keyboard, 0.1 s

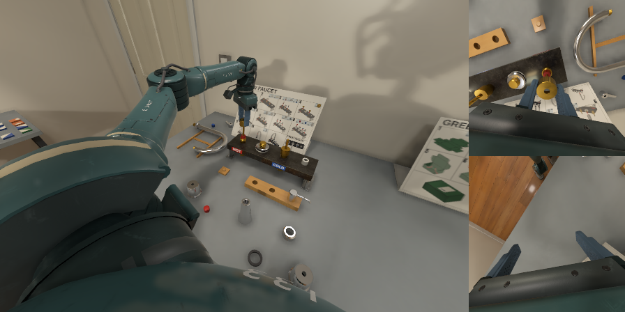R 494 139 -47, 0 100 1, -31 -1 95, 110. L 41 334 630, 0 100 0, -46 0 89, 35. Base. Head 47 40. Camera 532, 0 64 76, 100 0 0

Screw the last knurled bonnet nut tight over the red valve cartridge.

L> f9 w1 x8
